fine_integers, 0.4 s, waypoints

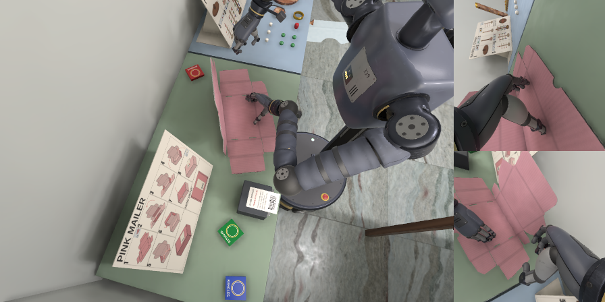R 419 -282 229, -12 -8 -99, 86 50 -14, 31, tips 16 16 107, 16 78 108, 6 44 74, -10 40 66, -21 39 60. L 384 -121 17, 58 1 -81, -5 100 -3, 96, tips 18 10 124, 24 -106 124, 4 -106 125, -12 -107 122, -28 -104 102. Base. Camera 546 470 973, -3 -38 -92, -100 6 1
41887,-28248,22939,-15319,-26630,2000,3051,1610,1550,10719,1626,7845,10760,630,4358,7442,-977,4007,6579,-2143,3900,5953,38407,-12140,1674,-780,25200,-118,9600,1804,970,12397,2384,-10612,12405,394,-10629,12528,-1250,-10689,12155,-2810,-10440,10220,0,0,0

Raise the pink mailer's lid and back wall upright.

39292,-22696,16233,-18129,-25754,509,3025,1638,1569,10666,1627,7858,10764,631,4359,7453,-967,4021,6508,-2124,3900,5962,39395,-11098,3343,-694,26180,203,8497,2419,315,12537,2910,-9432,12690,401,-10621,12529,-1250,-10689,12155,-2810,-10440,10220,-4,-1,3
